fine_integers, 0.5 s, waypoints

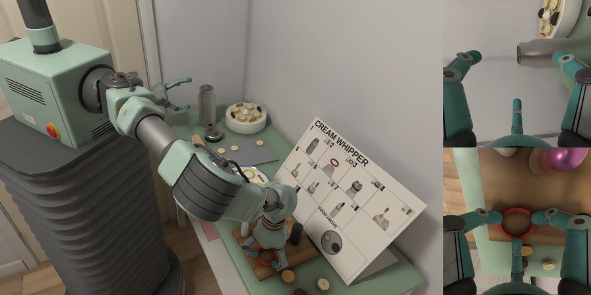R 103 -621 23, 0 0 -100, 52 -85 0, 51, tips 0 -34 136, 28 16 136, -30 16 136. L 509 -33 202, 89 -45 -10, -30 -41 -86, 119, tips 0 68 147, 59 -34 147, -59 -34 147. Base. Camera -393 -762 813, 67 40 -62, 52 -85 1
10251,-62139,2252,-30239,-8509,65,5089,0,-3369,13634,2845,1645,13610,-2968,1614,13640,50911,-3338,20229,-15153,14313,-18077,11933,0,6769,14667,5858,-3388,14689,-5857,-3383,14690,0,0,0

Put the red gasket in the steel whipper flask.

10210,-62136,3274,-30243,-8509,57,3564,0,-1871,12938,1029,547,12601,-981,595,12542,50892,-3300,20231,-15153,14309,-18081,11957,0,6778,14703,5844,-3442,14666,-5845,-3439,14666,6,7,2
